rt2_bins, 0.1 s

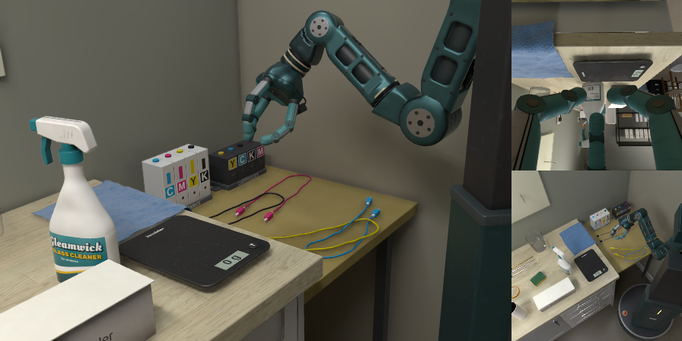R 238 378 259, -52 53 -67, -85 -37 37, 28, tips 0 -22 153, 19 11 152, -19 11 152. Base. Camera -862 481 607, 93 -9 -36, -10 -99 -3

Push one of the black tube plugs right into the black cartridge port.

0 128 129 124 128 128 128 207 128 128 128 128 128 128 128 128 128 128 128 128
